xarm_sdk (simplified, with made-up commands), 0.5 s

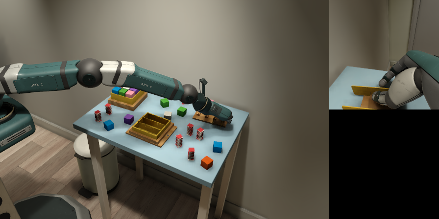R 680 -594 34, 67 5 -74, 0 -100 -7, 5, tips 15 32 125, 15 62 126, 6 43 74. Base. Camera -232 -916 743, 66 46 -59, 58 -81 2
arm.set_servo_cartesian([679.8, -593.6, 34.3, -174.5, -42.1, -3.8])
arm.set_gripper_position(46)
arm.move_thumb(15.3, 32.3, 124.7)
arm.move_index(15.3, 61.7, 125.6)
arm.move_middle(6.5, 43.3, 74.3)
base.move(0.0, 0.0, 0.0)

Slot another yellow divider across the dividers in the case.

arm.set_servo_cartesian([680.2, -593.1, 33.9, -174.6, -42.0, -3.8])
arm.set_gripper_position(0)
arm.move_thumb(15.3, 38.9, 124.7)
arm.move_index(16.5, 55.0, 125.7)
arm.move_middle(6.5, 43.4, 74.4)
